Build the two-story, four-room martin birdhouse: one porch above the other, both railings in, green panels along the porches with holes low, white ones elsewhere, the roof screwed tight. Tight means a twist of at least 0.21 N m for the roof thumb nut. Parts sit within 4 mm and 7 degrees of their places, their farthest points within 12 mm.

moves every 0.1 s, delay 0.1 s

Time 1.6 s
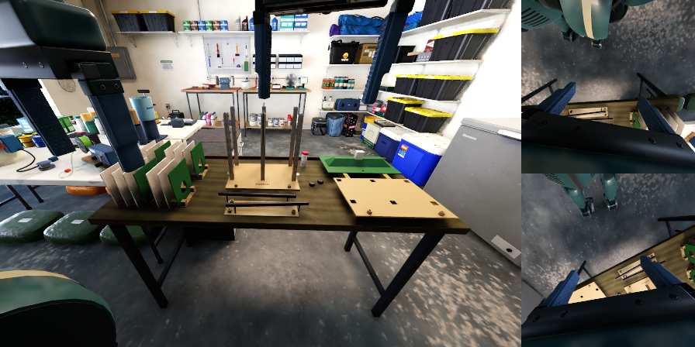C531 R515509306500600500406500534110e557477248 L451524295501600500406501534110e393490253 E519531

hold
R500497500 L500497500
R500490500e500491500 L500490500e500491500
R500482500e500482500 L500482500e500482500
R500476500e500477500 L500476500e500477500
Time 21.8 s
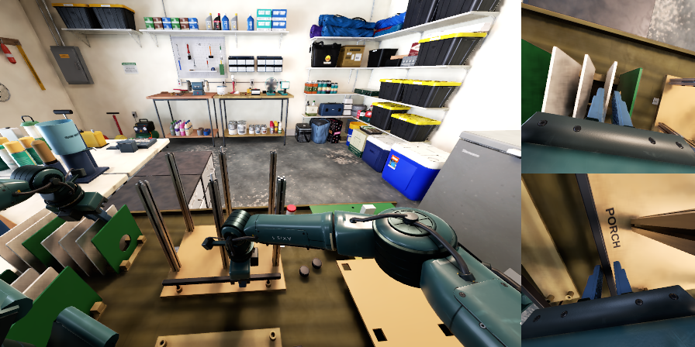C531 R488633319500600500495500600021e552555289 L372606353499594535600500506016e369549259 E519531

L500499500500500500484
hold
L500500500
hold
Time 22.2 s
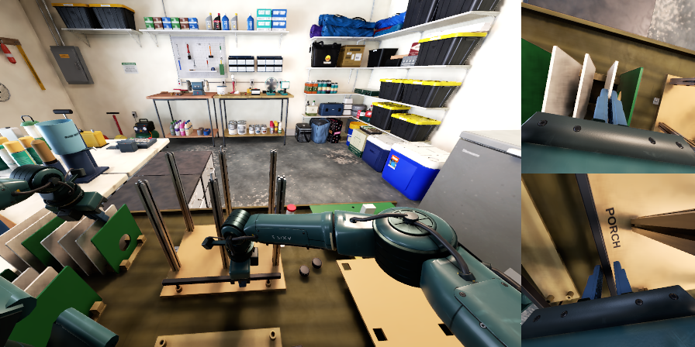C531 R487633319500600500495500600021e552555289 L372606353499594535600499506004e369549259 E519531

hold
hold
R500487500 L500492500
R500476498 L500483500
R501474487 L500471500
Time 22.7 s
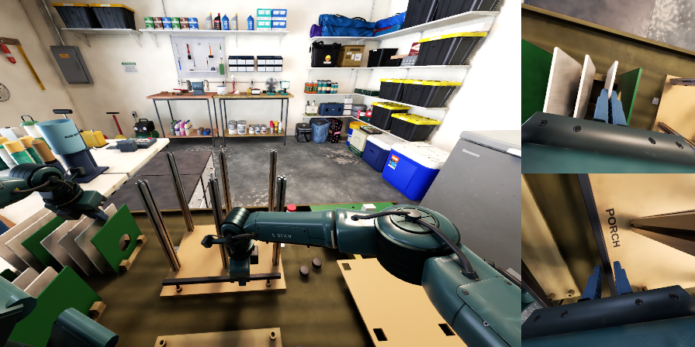C531 R487628319500600500495500600021e553552289 L372603353499594535600499506003e369549259 E519531

R503481475500501500513 L501462500
R508488470500507500500 L503453500
R514493470500514500500 L505447501
R518497478500518500500 L507445501e502500514
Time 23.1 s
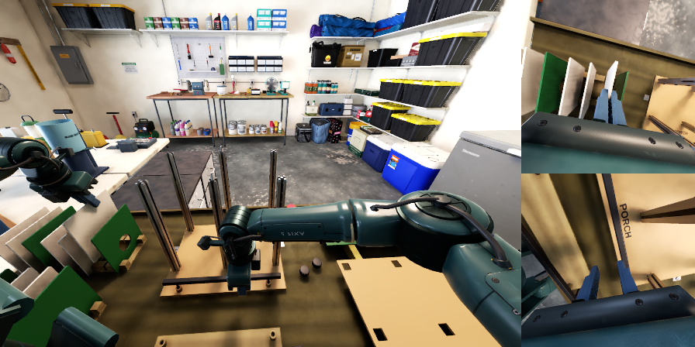C531 R490622308500600501505499600034e560547289 L373584353499594535600499505003e369548260 E519531

R519499485499519500500 L509446501e502500517
R518499490499520500500 L512447501e503497521
R518499492499520500500 L516448502
R518499492500520500500 L523451502
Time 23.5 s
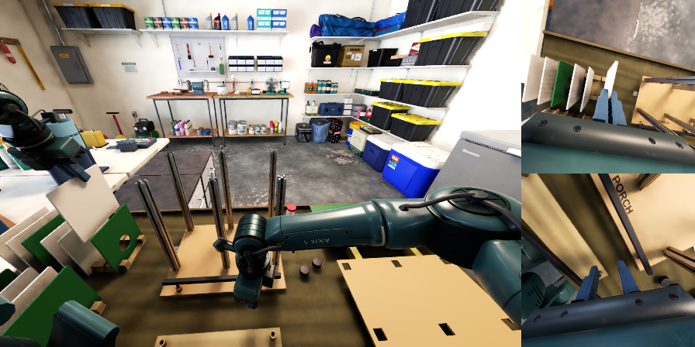C531 R498621302500600500533500594034e568545288 L378561353499594535600499505003e371546269 E519531

R519499492500519500500 L529455502
R519499492500519500500 L535458503
R518500492499519500500 L536461503
R513500494499514500500 L528472503
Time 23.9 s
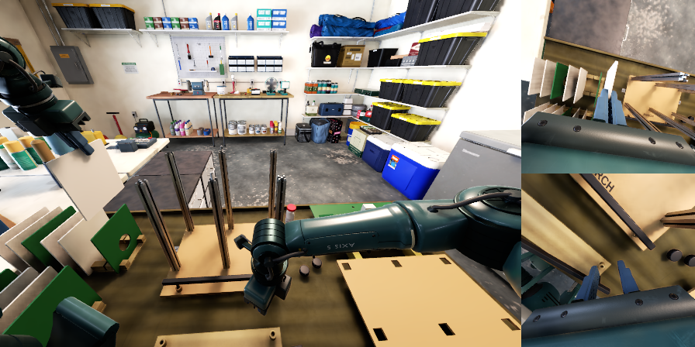C531 R506621299500600500558500582034e576544286 L392543354499594535600499505003e375542282 E519531

R508500496500509499500 L517483502
R505500498500506499500 L510489501
R504500498500505500500 L509490501e503488501
R505499498500505500500 L511489501e502484499
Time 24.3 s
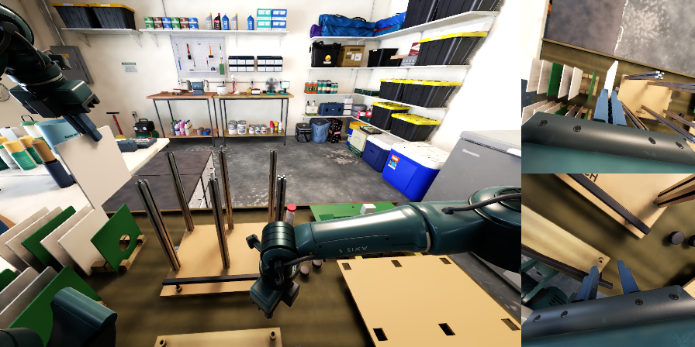C531 R509621297500600500567500575034e579543286 L398537354499594534600499505003e378538286 E519531

R505500497500505500500 L512488501e502484499
R506500498500506500500 L512487500
R510499496500511500500 L520478501
R515499493500516500500 L532468503e514467511
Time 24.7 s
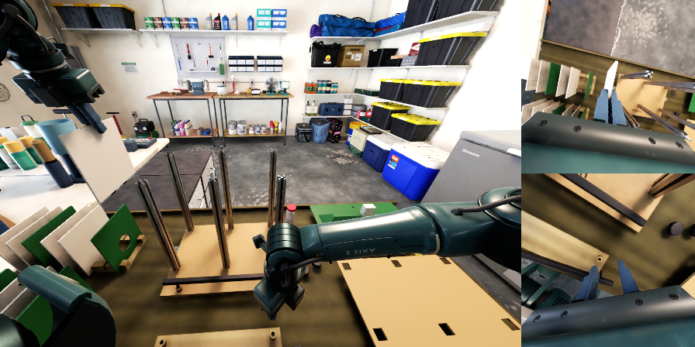C531 R511620296500600500574500567034e582543285 L404531355499594534600499505003e380531287 E519531

R518499492500519500500 L540462503e519459511
R519499492500520500500 L542462502e522460511
R518499491500520500500 L545470503e524465512
R518499491500519500500 L549477504
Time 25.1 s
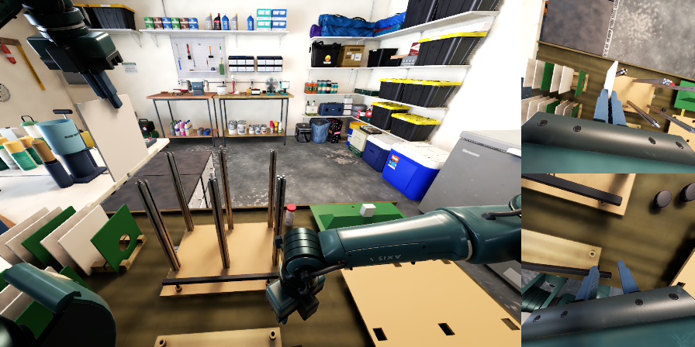C531 R519620292500600500590500544034e589542281 L421516356499594534600499505003e389515292 E519531

R519500492500519500500 L552485504
R519500492500520500500 L554489504
R518499492499520500500 L555493504
R518499492499519500500e517495489 L555494504
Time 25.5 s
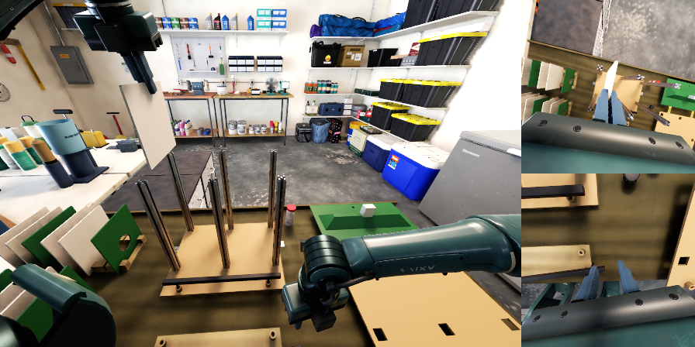C531 R526620289500600500599500516034e596542277 L444511357499594534600499505003e400505298 E519531

R518499492500519500500 L555495505e534477509
R518499492500520500500 L555495504e536475505
R519499491500520500500 L554496504e538479506
R519499491500519500500 L554499504e540485509
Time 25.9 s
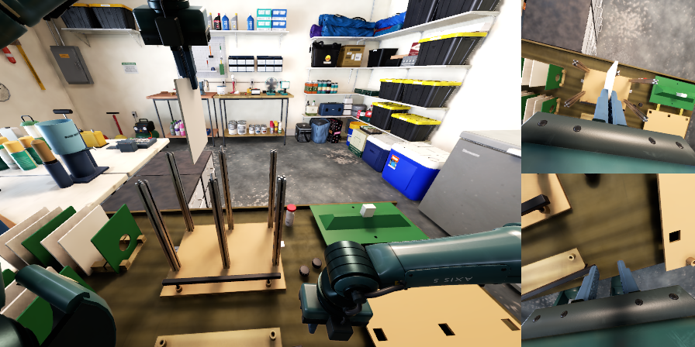C531 R534619285500600500599500488034e604540272 L467509359499594534600499505003e416496302 E519531

R518499492500519499500 L555502504e541489510
R518500492500520499500 L555504504e543492510
R518500492500520500500 L554506504e544495509
R519499492500519500500 L554507504e545498507
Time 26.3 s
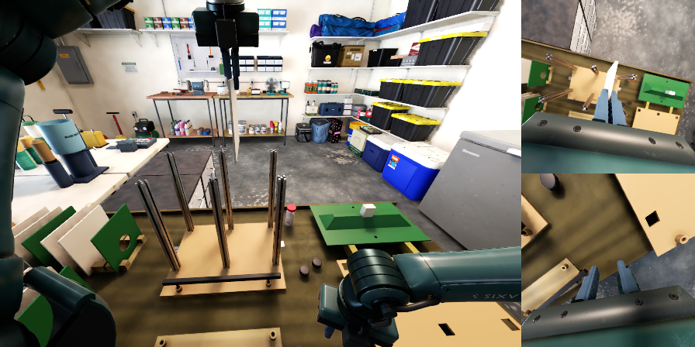C531 R542619282500600500592500460034e610540265 L490511360499594534600499505003e434492305 E519531

R518499492499519500500 L552507504e546499506
R518499492499520500500 L548507504e544502504
R518499492500520500500 L534510502e529503503
R518499492500519500500 L518513501
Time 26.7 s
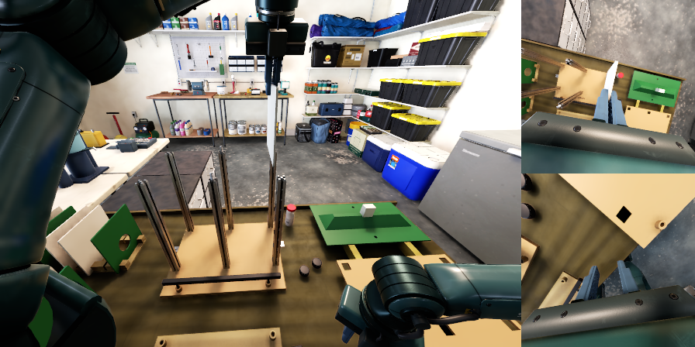C531 R549619278500600500576500435034e617540257 L509514361499594534600499505003e451493307 E519531

R518499491500519500500 L505510501
R518499492500519500500
R518499492500520500500 L500500500
R519499492500520500500
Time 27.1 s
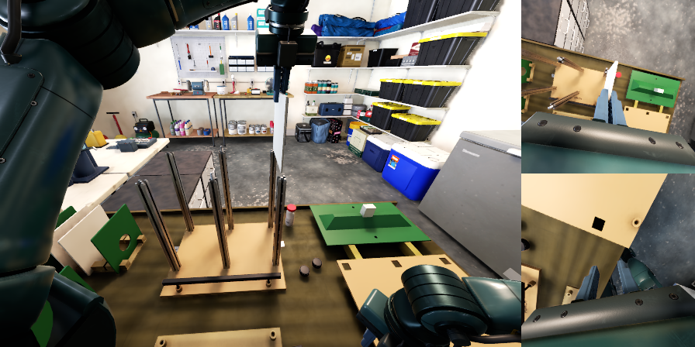C531 R557618275500600500555500417034e623541247 L511517362499594534600499505003e451493308 E519531

R519500491500519499500
R518500491500519499500
R518499492500520500500
R518499492500519500500
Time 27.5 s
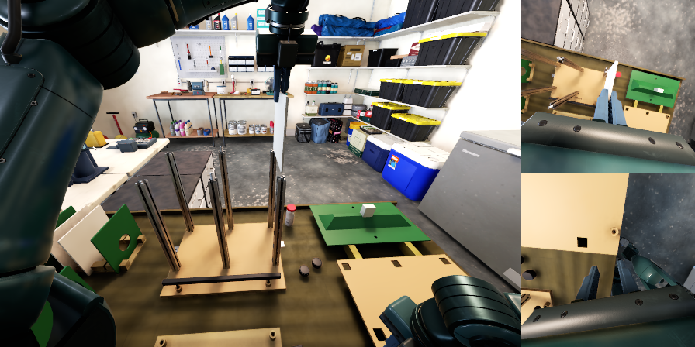C531 R564618271500600500529500404034e628542236 L511517362499594534600499505003e451493308 E519531

R514503494500515500500
R509508495500510500500
R505507498500505500500
R502503499
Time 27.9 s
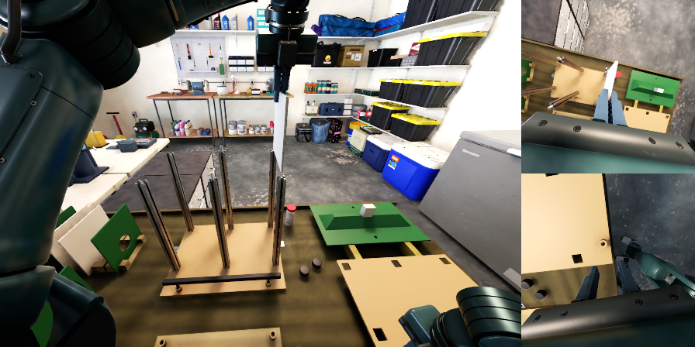C531 R569620269500600500513500401034e630544230 L511517362499594534600499505003e451493308 E519531

Re499495502
hold
hold
L500502500
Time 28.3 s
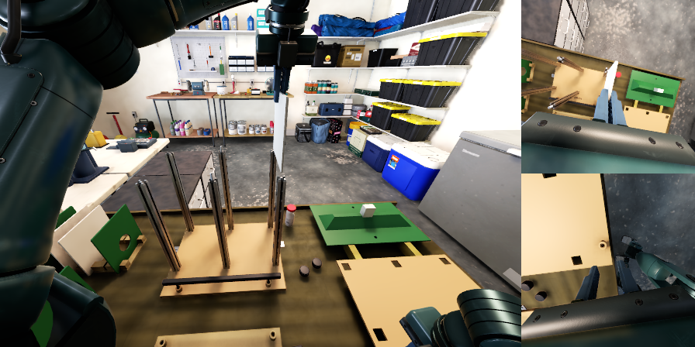C531 R569620269500600500513500401034e629543230 L511517362499594534600499505003e451493308 E519531

L500504500
L500506500
L500507500
L500509500
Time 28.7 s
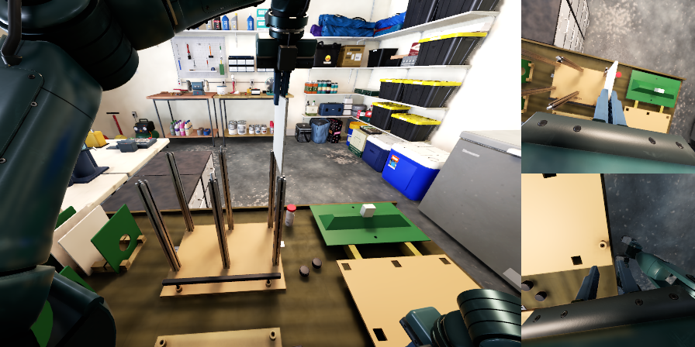C531 R569620269500600500513500401034e629543230 L511519362499594534600499505003e450494308 E519531

L500510500
hold
L500502500
hold
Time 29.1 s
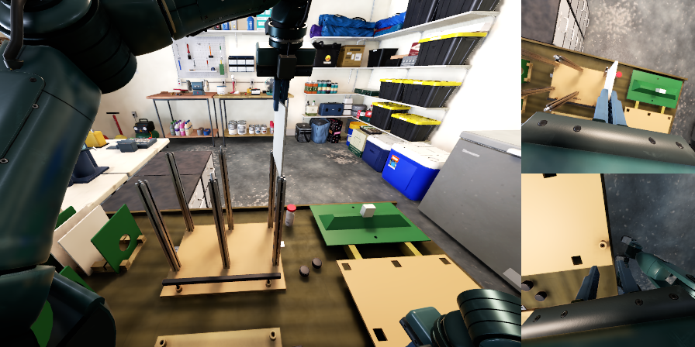C531 R569620269500600500513500401034e629543230 L511522362499594534600499505003e449495309 E519531

hold
L500512500499500500506
L500526500
L500540501500500500500
L499548501
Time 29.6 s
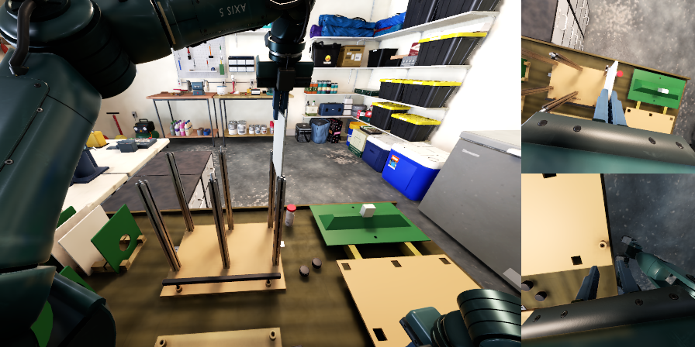C531 R569620269500600500514500401034e629543230 L511531362499594534600499505003e446498312 E519531

L499553500
L500551500499500499500
L500547499494500498500
L500542499488501496500e496519511
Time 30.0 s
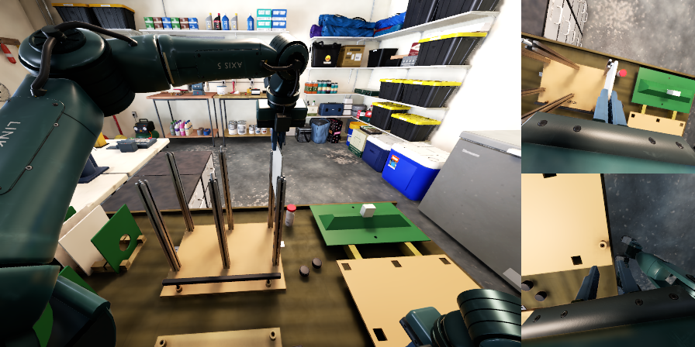C531 R569620269500600500514500401034e629543230 L511553362500595531600498505004e441505317 E519531

L501541498484501495500
L501543498483501494506
L501544498483501493500
L501541499485500493500
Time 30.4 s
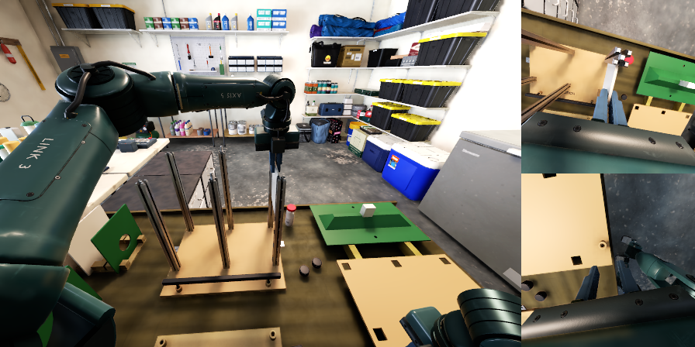C531 R569620269500600500514500401034e629543230 L511570361506599509600493505005e441515322 E519531

L501543499491500495506
L501549500
L501552501
L500551501500500499500
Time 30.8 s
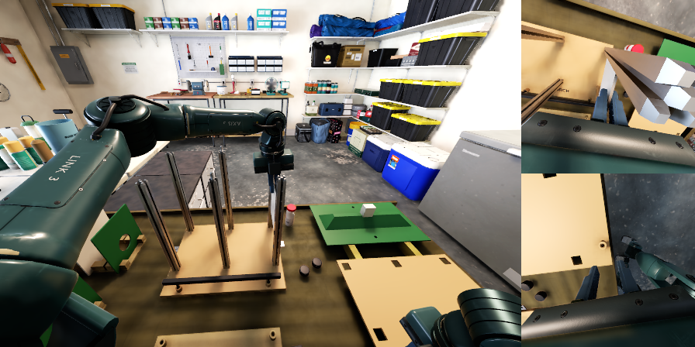C531 R569620269500600500513500401034e629543230 L511589361509600500599491505006e441525325 E519531

L501543500
L501532500
L500520501
L501513501500500498510
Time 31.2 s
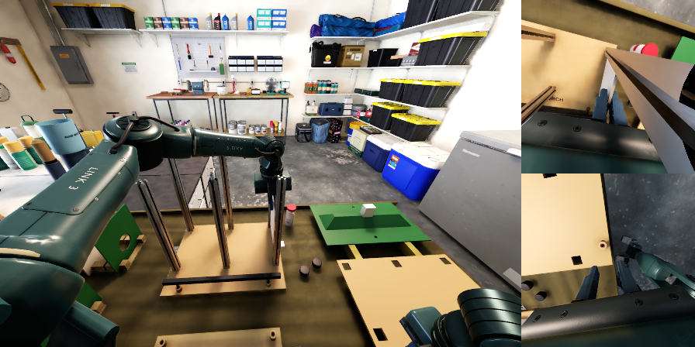C531 R569620269500600500513500401034e629543230 L511604361509600500599491506006e441532327 E519531

L500507500500500498508
hold
L500499500
hold
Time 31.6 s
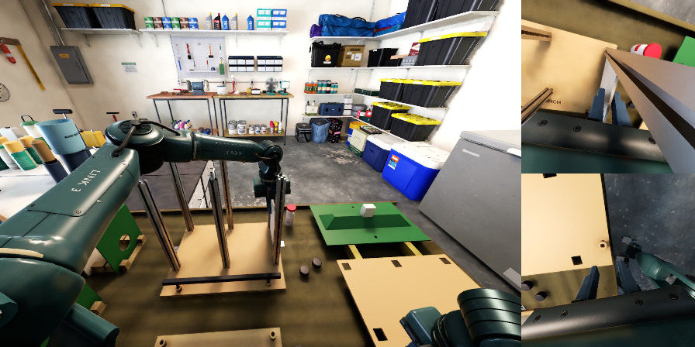C531 R569620269500600500513500401034e630543230 L511605361511599500599489506014e441533327 E519531

hold
hold
L500487500500500500506e500490498
L500473500
R500500500 L499458500
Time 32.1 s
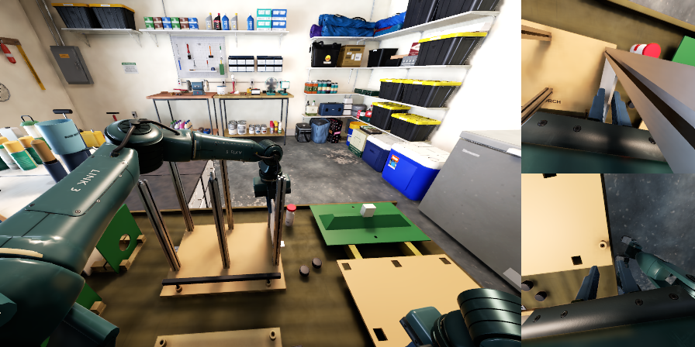C531 R569620269500600500513500401034e629543230 L511602361511599500599489506020e441529326 E519531

L496451500501500501500
L486450499502500501500
L474455498503500501500
L460466498504499501500
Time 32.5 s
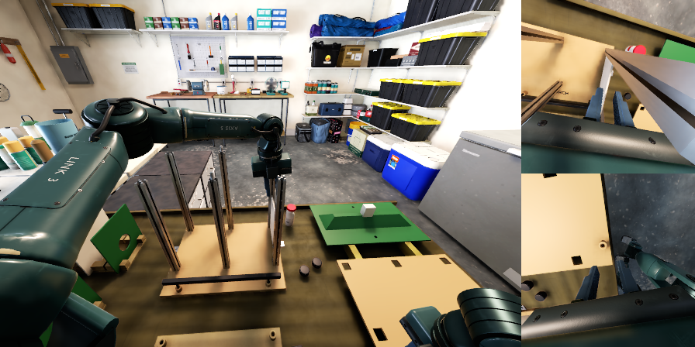C531 R569620269500600500513500401034e629543230 L507582361510599502599490505020e434520323 E519531

L452476497505500501500
L448483497506500501500
L447484497506500501500
L446484497506499502500e456498477
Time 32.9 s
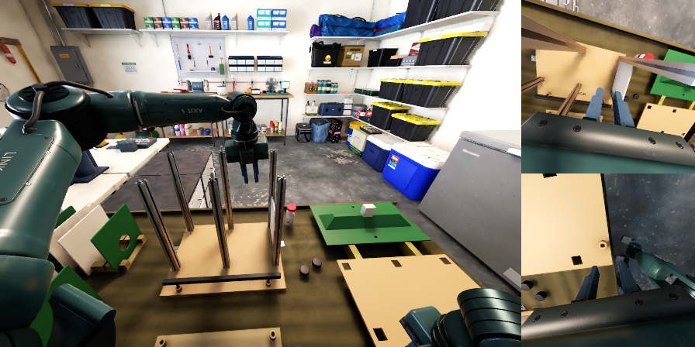C531 R569620269500600500514500401034e629543230 L488572360509599511599491505020e415518316 E519531

L446484497506499502500e458501475
L446487496506500502500e459507474
L446490496506500501500e460513473
L445493497506500502500
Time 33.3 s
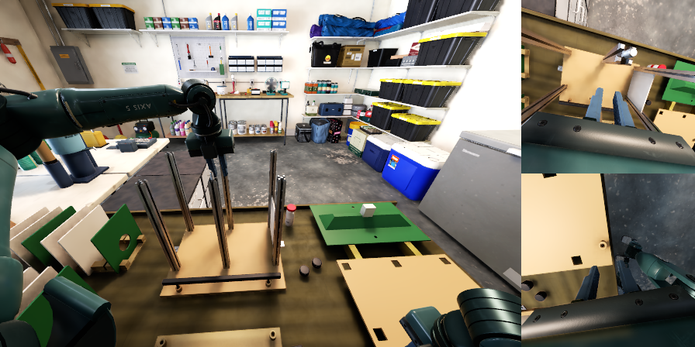C531 R569620269500600500513500401034e629543230 L465566359507598520600492505020e396521305 E519531

L444497497506500502500
L444500497506500502500
L445501497506499502500
L445502496506499502500
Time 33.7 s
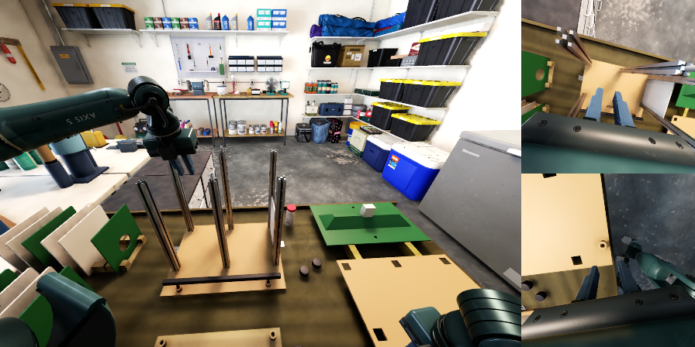C531 R569620269500600500513500401034e629543230 L441565358505596529600494504020e382532292 E519531

L445503496506499501500
L445506497506500501500
L446510497506500502500
L447515497506500502500e490537469
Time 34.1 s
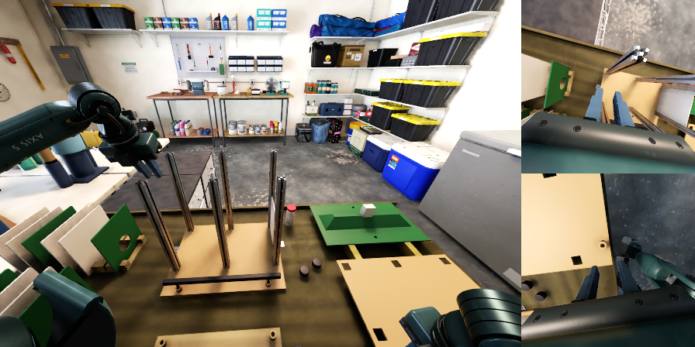C531 R569620269500600500513500401034e629543231 L418567356504593537600495504020e374547279 E519531

L448520497506499502500
L450523497506499502500
L450524496506499502500
L451524497506500501500e501529472
